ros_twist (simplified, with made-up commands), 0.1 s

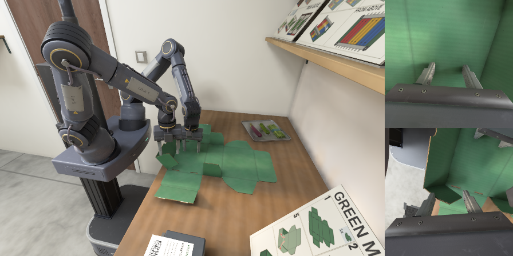R 370 -109 920, -1 0 -100, 93 36 -1, 61. L 437 35 835, 0 0 -100, -100 -1 0, 60. Base. Camera 593 -679 1381, -18 85 -50, 98 21 0

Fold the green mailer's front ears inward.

right_twist: {linear: {x: 0.138, y: 0.002, z: -0.021}, angular: {x: 0.00, y: 0.00, z: 0.00}}
right_gripper: {position: 0.060}
left_twist: {linear: {x: 0.000, y: 0.000, z: 0.000}, angular: {x: 0.00, y: 0.00, z: 0.00}}
left_gripper: {position: 0.060}
cmd_vel: {linear: {x: 0.000, y: 0.000}, angular: {z: 0.00}}
